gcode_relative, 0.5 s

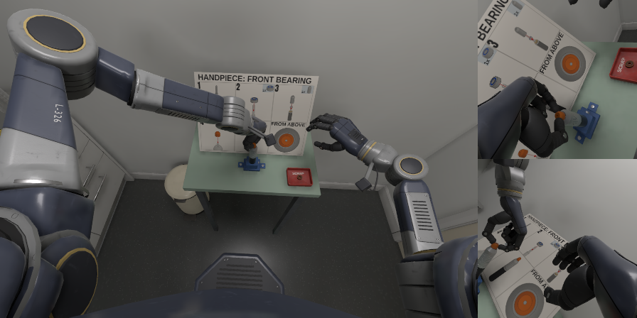R 497 -212 202, 50 50 -71, 50 50 71, 40, tips 15 19 124, 21 74 126, 4 74 125, -13 75 122, -28 77 110. L 502 -27 134, -6 6 -100, -81 58 9, 4, tips 18 -32 107, 18 -58 109, 7 -45 63, -10 -43 56, -22 -42 51. Base. Head 3 58. Camera 102 2 693, 52 3 -85, 5 -100 0

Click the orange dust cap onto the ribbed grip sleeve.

T2 G91 G1 X0.0 Y0.0 Z0.0 A0.0 B0.0 C0.0 S16.5
T2 M100 (thumb) -1.0 5.7 -0.1
T2 M100 (index) -1.1 -9.9 -0.5
T2 M100 (middle) 0.0 0.0 6.1
T2 M100 (ring) 0.1 2.5 6.4
T2 M100 (little) -0.4 2.2 3.2
